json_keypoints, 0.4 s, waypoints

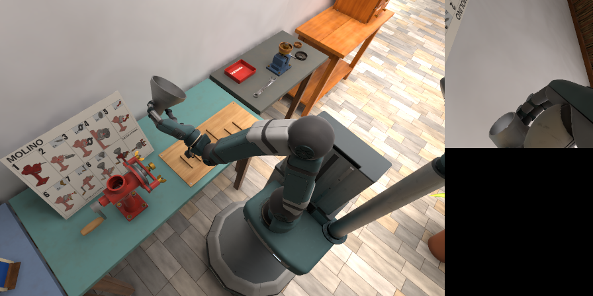R 232 -479 330, -17 -98 9, 79 -8 61, 40, tips 16 19 124, 20 71 125, 5 75 124. Base. Camera 463 49 944, -41 -38 -83, -77 63 9
{"arm": {"points": [252.3, -361.6, 318.5, 208.6, -477.0, 311.3, 255.5, -481.7, 347.7], "thumb": [16.4, 18.6, 124.4], "index": [20.2, 70.9, 125.3], "middle": [4.5, 75.4, 124.5]}, "base": [0.0, 0.0, 0.000]}

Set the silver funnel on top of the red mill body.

{"arm": {"points": [338.6, -307.7, 292.4, 314.9, -426.3, 308.9, 359.0, -425.8, 315.6], "thumb": [14.9, 42.1, 118.8], "index": [20.2, 55.5, 121.3], "middle": [4.4, 69.7, 123.9]}}
